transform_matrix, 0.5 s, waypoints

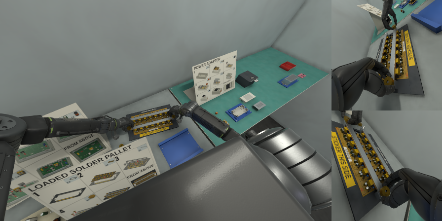R 461 -237 846, -1 0 -100, 93 36 0, 18, tips 7 24 103, 20 54 104, 6 56 105, -8 34 51, -18 34 46. L 494 61 847, 0 0 -100, -44 90 0, 19, tips 12 -22 105, 20 -53 105, 5 -54 105, -9 -36 47, -18 -35 43. Base. Camera 120 -30 1499, 52 -23 -83, -40 -92 0
right matrix: -0.359 0.933 -0.006 0.461 0.933 0.359 0.004 -0.237 0.006 -0.005 -1.000 0.846; gripper: 0.018; thumb: 0.007 0.024 0.103; index: 0.020 0.054 0.104; middle: 0.006 0.056 0.105; ring: -0.008 0.034 0.051; little: -0.018 0.034 0.046
left matrix: -0.897 -0.442 0.000 0.494 -0.442 0.897 -0.002 0.061 0.001 -0.002 -1.000 0.847; gripper: 0.019; thumb: 0.012 -0.022 0.105; index: 0.020 -0.053 0.105; middle: 0.005 -0.054 0.105; ring: -0.009 -0.036 0.047; little: -0.018 -0.035 0.043
base: 0.000 0.000 0.000

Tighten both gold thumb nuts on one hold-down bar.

right matrix: 0.364 0.932 0.003 0.461 0.932 -0.364 -0.001 -0.237 0.001 0.003 -1.000 0.847; gripper: 0.003; thumb: 0.019 0.039 0.099; index: 0.019 0.049 0.103; middle: 0.005 0.049 0.102; ring: -0.008 0.035 0.048; little: -0.018 0.035 0.043
left matrix: -0.899 -0.439 -0.001 0.494 -0.439 0.899 -0.002 0.062 0.002 -0.002 -1.000 0.848; gripper: 0.004; thumb: 0.010 -0.035 0.101; index: 0.019 -0.049 0.104; middle: 0.005 -0.048 0.102; ring: -0.009 -0.036 0.046
